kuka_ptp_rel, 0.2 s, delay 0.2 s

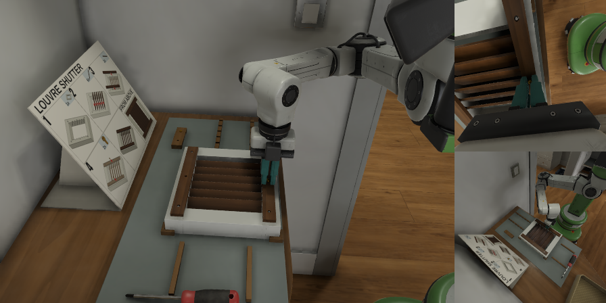R joints 95 79 -96 131 -102 92 131, 584 -147 72, 0 0 -100, -100 8 0, 9. Torso joints 363. Base. Camera 706 558 617, -3 -83 -56, -100 2 2

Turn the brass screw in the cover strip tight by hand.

PTP_REL {A1 -0.02, A2 0.01, A3 0.01, A4 -0.06, A5 0.01, A6 -0.01, A7 -0.04}
GRIP(22.8)
